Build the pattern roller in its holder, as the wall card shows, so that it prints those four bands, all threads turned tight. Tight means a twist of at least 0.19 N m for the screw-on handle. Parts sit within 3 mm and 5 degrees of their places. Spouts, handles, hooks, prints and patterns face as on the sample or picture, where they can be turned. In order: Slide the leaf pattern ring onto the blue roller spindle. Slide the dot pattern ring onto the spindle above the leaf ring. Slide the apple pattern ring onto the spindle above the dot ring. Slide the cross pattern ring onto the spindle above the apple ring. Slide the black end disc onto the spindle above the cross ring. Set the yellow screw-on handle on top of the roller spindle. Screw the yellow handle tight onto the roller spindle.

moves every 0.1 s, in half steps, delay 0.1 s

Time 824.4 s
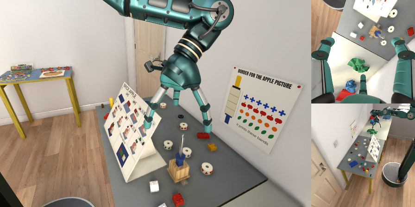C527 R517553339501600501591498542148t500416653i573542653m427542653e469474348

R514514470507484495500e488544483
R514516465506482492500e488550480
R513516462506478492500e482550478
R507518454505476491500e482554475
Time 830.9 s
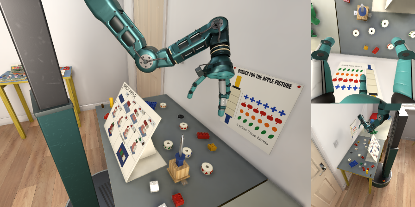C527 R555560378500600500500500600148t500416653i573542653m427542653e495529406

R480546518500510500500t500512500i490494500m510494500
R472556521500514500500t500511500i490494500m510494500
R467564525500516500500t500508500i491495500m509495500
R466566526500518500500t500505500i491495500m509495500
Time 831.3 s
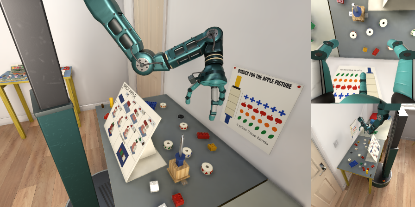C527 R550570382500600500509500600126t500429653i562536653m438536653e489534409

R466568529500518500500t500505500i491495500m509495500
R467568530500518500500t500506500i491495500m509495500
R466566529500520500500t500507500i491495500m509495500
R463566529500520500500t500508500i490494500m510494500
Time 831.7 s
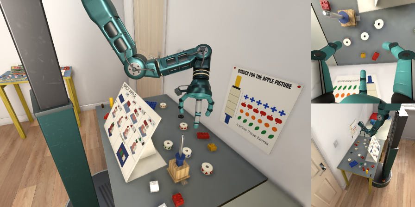C527 R543584388500600500521500598108t500434653i552530653m448530653e482538411

R463566529500518500500t500508500i490494500m510494500
R463564529500518500500t500508500i490494500m510494500
R460562529500520500500t500508500i491495500m509495500
R457562530500522500500t500508500i495497500m505497500
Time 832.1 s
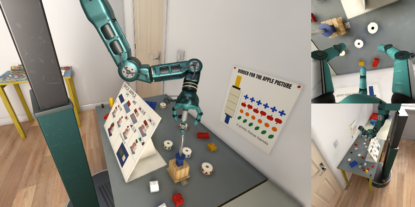C527 R534600395500600499537501593081t500445653i540523653m460523653e474542414

R457562527502520501500t500510500i497498500m504498500
R457562521502518501500t500501499i498499499m502499499
R460562514500514500500t500509498i486492496m514492496
R467560509500508500500t500503500i499500500m501500500
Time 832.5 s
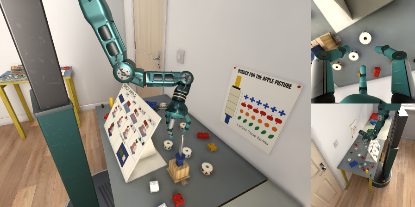C527 R525614400500600500550501586069t500453652i535520652m465520652e468544415

R482548503501504498500t500505501
R494532501t500502501
R498516499
R500504500
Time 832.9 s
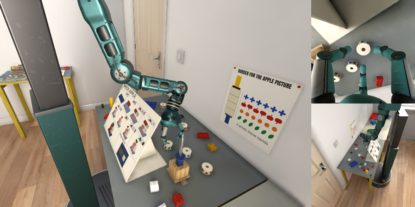C527 R521623401500600500553500585063t500458653i534520653m467519653e468544415

R500500500
hold
R500502500t500503500i497498500m503498500
R500518500t500506500i495497500m505497500
R500534500
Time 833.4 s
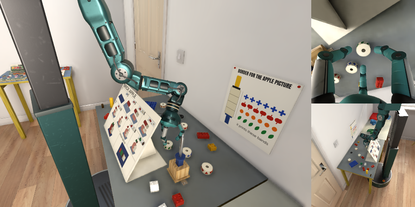C527 R521624401500600500553500585061t500461653i533519653m467519653e469544415

R500542500t500506500i495497500m505497500
R500538500t500506500i495497500m505497500
R500522500t500506500i495497500m505497500
Rt500506500i495497500m505497500
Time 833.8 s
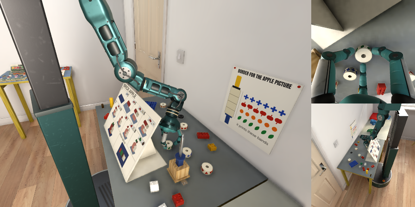C527 R521632401500600500553500585047t500469653i527516653m473516653e473542415

Rt500501500i499499500m501499500
Rt500507498i491495497m508495497
Rt500513495i484491493m516491493
R500502500t500518492i478488489m522488489
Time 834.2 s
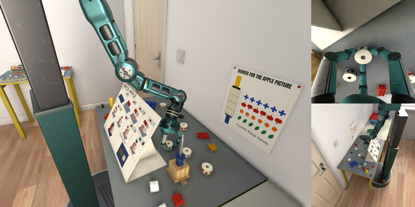C527 R521633401500600500553500585043t500471653i526515653m474515653e473542415

Rt500517493
R500496500
R500478500
R503456500
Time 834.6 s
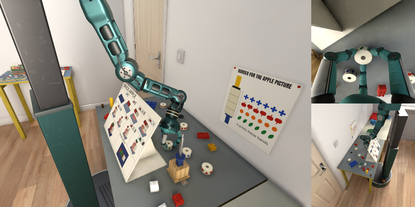C527 R521632401500600500553500585041t500472652i525515652m475514652e472542415

R514432496499498502500
R528414492499494502500
R534408481499488502500
R535410470499482502500
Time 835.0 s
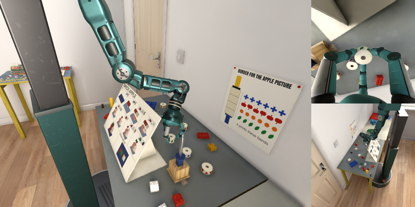C527 R524618400500600499551501586041t500472652i525515652m475514652e469543415

R532412459498480499500
R524414449497478497500
R515416445497478497500
R508418440497480497500
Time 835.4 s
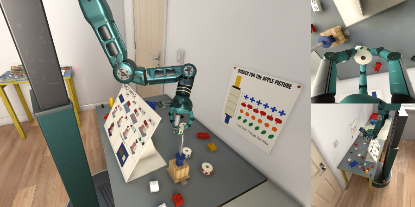C527 R531597390501600498536502593041t500472652i525515652m475514652e471543412

R501420436498484499500
R495426431500488500500
R488442423502494501500
R484460419503500503500
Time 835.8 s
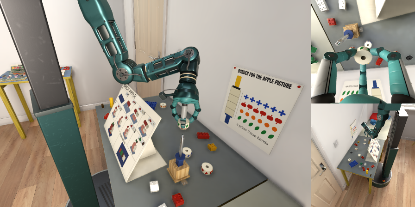C527 R531580375502600498525501597041t500472652i525515652m475514652e473542406

R485480430502504504500
R488496449502504504500
R493502474
hold
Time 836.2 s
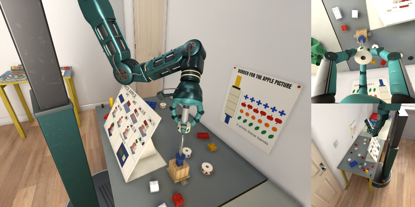C527 R528576361500600501527499596041t500472652i525515652m475514652e475540401

hold
hold
hold
R500512500500506500500
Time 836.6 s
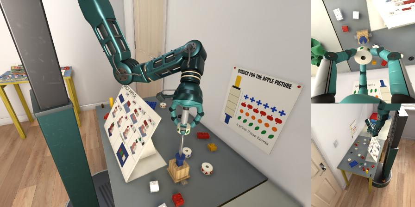C527 R528576361500600500527500596041t500472652i525515652m475514652e475540401

R500524500500512500500
R502532501
R502534501
R500536500
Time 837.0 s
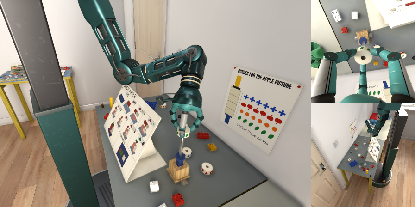C527 R528582361500600500532500595041t500472652i525515652m475514652e475541402

R500544500
R499558502
R500572500
R500576500498502499500
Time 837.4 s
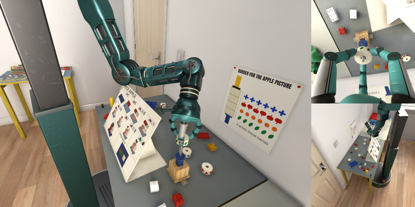C527 R528591361500600500532500595041t500472652i525515652m475514652e473541402

R500570500
R499552502
R500532500
R500514500
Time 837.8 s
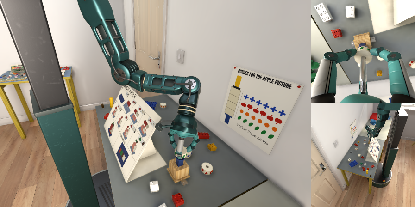C527 R528607361500600500533500594041t500472652i525515652m475514652e473541402

hold
hold
R500500500500496500500t500512495i484492493m516492493
R500500500500492500500t500504498i494497498m505497498
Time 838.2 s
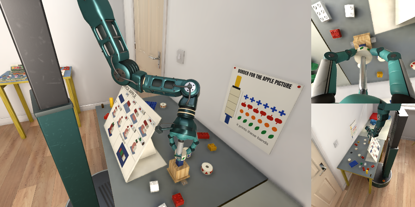C527 R528608361500600500533500594041t500472652i525515652m475514652e473541402

R500500500500492500500t500499500i501500500m499500500
R500500500500492500500t500499500
R500500500500492500500t500499500i501501500m499501500
R500498500500494500500t500498500i502501500m498501500
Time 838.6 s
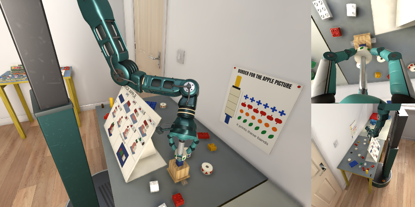C527 R528608361500600500527500596045t500469652i527515652m474515652e472542403

R500478500500496500500t500494500i505503500m495503500
R500452500t500491500i508505500m492505500
R500426500i506504500
R500406500
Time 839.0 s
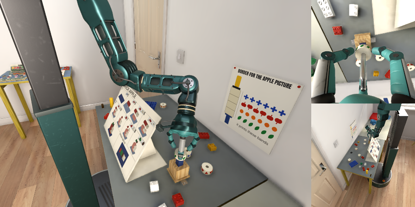C527 R528600361500600500524500597059t500462652i533519652m468519652e471542403

R500396500
R500396503502498501500
R499408523502488501500
R498426550500476500500
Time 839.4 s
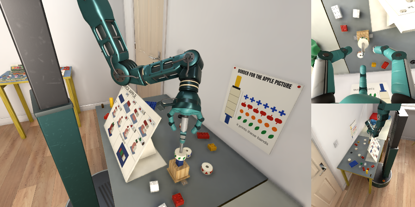C527 R528581362501600500524500597064t500460652i535520652m465520652e473541402

R495464579499464502500
R494500599499456502500
R494520604500452500500
R494528604502454501500
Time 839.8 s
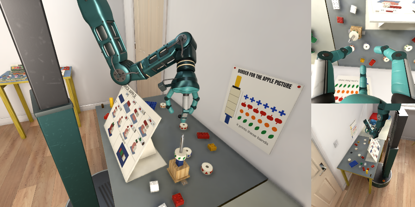C527 R527572380500600499494501600064t500460652i535520652m465520652e466544411

R494530601502454501500
R495532600503454500500
R495532600503456500500
R494532601503456500500
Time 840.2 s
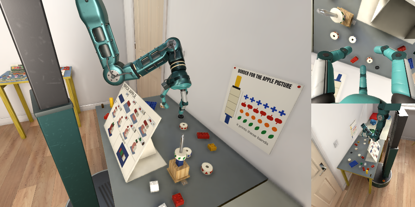C527 R526579403500600499460501591064t500460652i535520652m465520652e457547416

R496532603501456498500
R496532603500456500500
R495532600502456501500
R495534600503454500500
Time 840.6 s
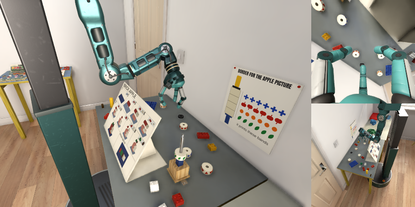C527 R525585422500600499435501576064t500460652i535520652m465520652e453547418

R495534600503454500500
R495532600502456501500
R497530601502456501500
R494532601503456500500
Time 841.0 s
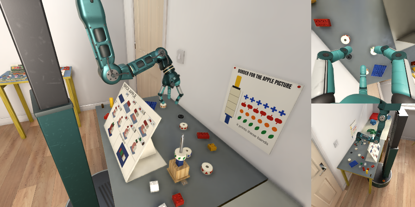C527 R523593447499600499411500545064t500460652i535520652m465520652e453547422

R495532600501456498500
R495532600501456498500
R497530601503454500500
R495530600502454501500
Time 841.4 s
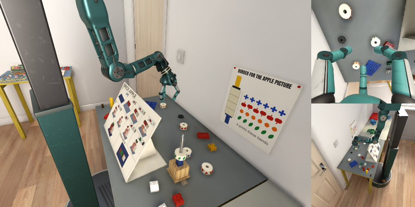C527 R522600470500600499401500512064t500460652i535520652m465520652e457545428

R497532601502456501500
R497532601503456500500
R495530600503456500500
R495528594501458498500
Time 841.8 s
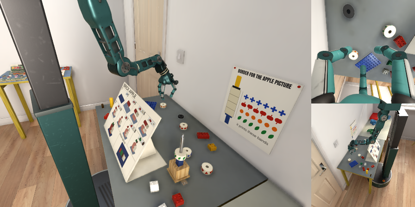C527 R521606489500600499402499482064t500460652i535520652m465520652e461543436

R497522576501466498500
R498516553503476500500
R501508527
hold
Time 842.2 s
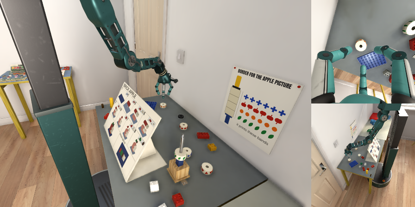C527 R520612506500600499410500457064t500460652i535520652m465520652e466538447

R501498498500500500500
hold
R500500500
R500502500
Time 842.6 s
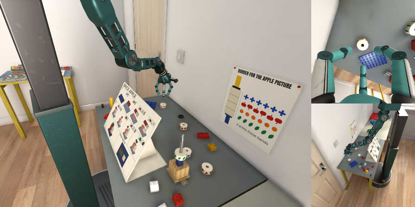C527 R520612507500600500410500456064t500460652i535520652m465520652e467537448

R500510500e498512499
R500526500e498528499
R500540500e500540500
R500548500e500542500
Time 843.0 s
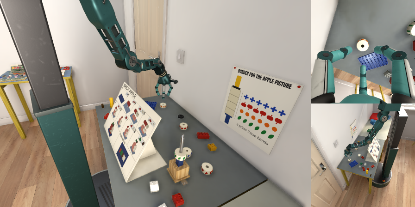C527 R520616507500600500410500456064t500460652i535520652m465520652e467542448

R502548501e500542500
R500540500e500544497
R500524500e498536496
Re500516497
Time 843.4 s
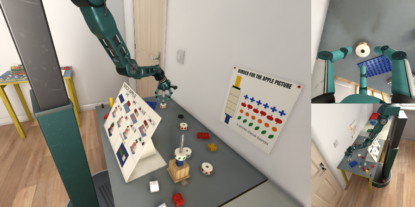C527 R520626507500600500410500456064t500460652i535520652m465520652e467552448

R500500500
hold
hold
hold
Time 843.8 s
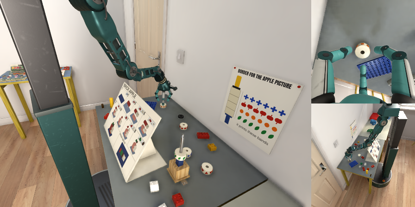C527 R520626507500600500410500456064t500460652i535520652m465520652e466552448

R503516503t500504500i496498500m504498500
R506530502t500505500
R504536501i496498500m504498500
R500532500t500505500i496498500m504498500
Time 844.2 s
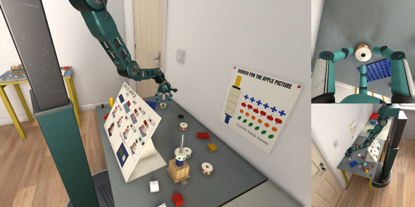C527 R520631507500600499410500456056t500464652i531518652m468518652e468550450

R500520500t500505500i496498500m504498500
Rt500505500i496498500m504498500
Rt500505500i496498500m504498500
Rt500505500i496498500m504498500
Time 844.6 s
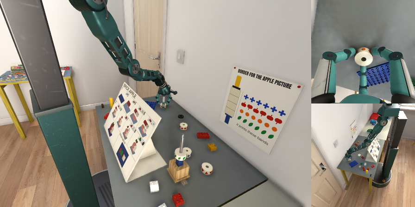C527 R520634508500600500410500456046t500470652i527516652m472516652e469549451

Rt500505500i496498500m504498500
Rt500502499i496498499m504498499
R498496499t500508496i488493495m512493495
R500476500t500514494i481489491m519489491
R500450500t500516494i479488490m521488490
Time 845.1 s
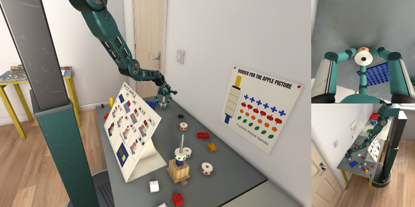C527 R520633507500600499410500456042t500472652i526515652m474515652e468550450

R497424487500504500500
R494408469500508500500
R488412446500514497500
R486422426500520497500
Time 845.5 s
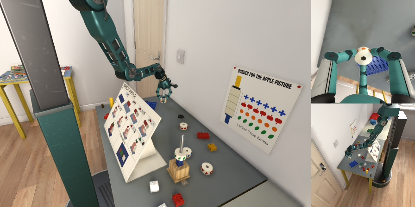C527 R520616503501600500408501460041t500473652i525515652m474515652e463555441

R489434413500524500500
R494440407500524500500
R498448402499526502500
R502454398499528502500
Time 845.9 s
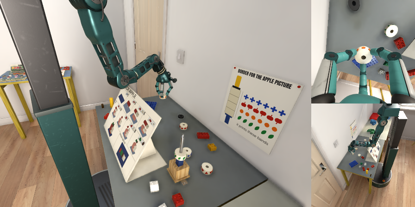C527 R517601484502600501403502476041t500473652i525515652m474515652e456560430

R506462396499530502500
R507468394499530502500
R509472391499530502500
R509476391499528502500
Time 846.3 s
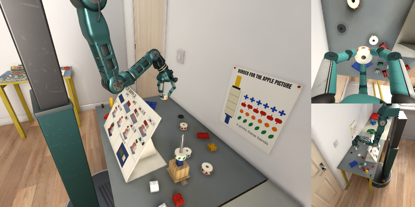C527 R518593461501600501400501498041t500473652i525515652m474515652e452561422

R512478391499530502500
R512480391497530500500
R509480391497530500500
R509480391499530502500
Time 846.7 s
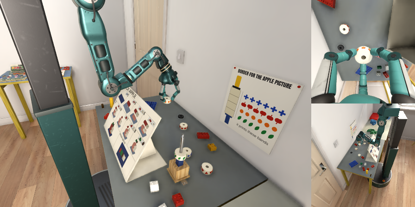C527 R520588440501600501402501518041t500473652i525515652m474515652e450562418

R512478391499530502500
R513478389497530500500
R512480391497530500500
R511480390497530500500
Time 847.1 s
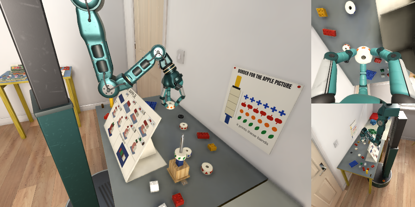C527 R523583414500600501409500542041t500473652i525515652m474515652e453562415

R512480391498528499500
R512482391498528499500
R511484390499530502500
R511486390499530502500
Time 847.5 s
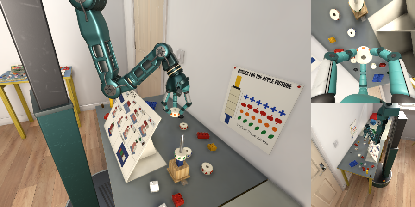C527 R525579390501600501420500561041t500473652i525515652m474515652e460560410

R512490391497528500500
R511494395497528500500
R507500415498522499500
R504504441498514499500
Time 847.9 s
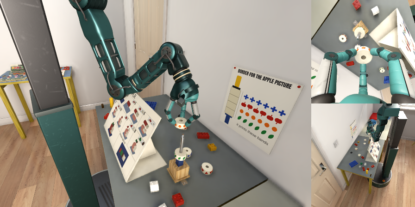C527 R528577366500600501435499576041t500473652i525515652m474515652e468557402

R503502471498508499500
R501500493
hold
hold
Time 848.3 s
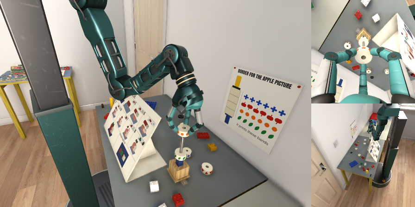C527 R528578361501600501439500579041t500473652i525515652m474515652e469557400

hold
R502506501499504502500
R502514501499508502500
R500526503500506500500
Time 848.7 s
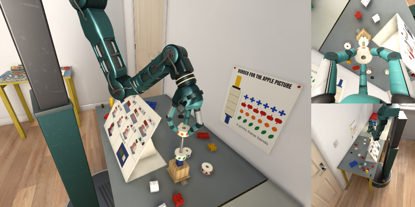C527 R528578361500600500441500580041t500473652i525515652m474515652e469557401

R500536503
R500544500
R500554500
R500566500
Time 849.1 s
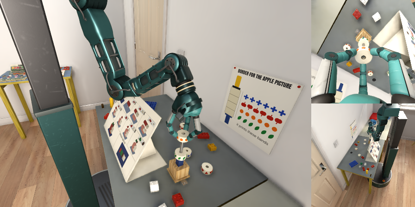C527 R528587361500600500442500581041t500473652i525515652m474515652e465558403

R500570500
R499554502
R499534502
R500516500
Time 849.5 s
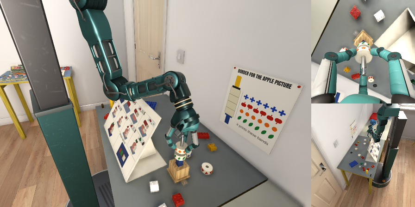C527 R528600361500600500442500582041t500473652i525515652m474515652e461560405

R500504500
hold
hold
R500500500500496500500t500509497i489494496m511494496
R500500500500494500500t500501500i499499500m501499500
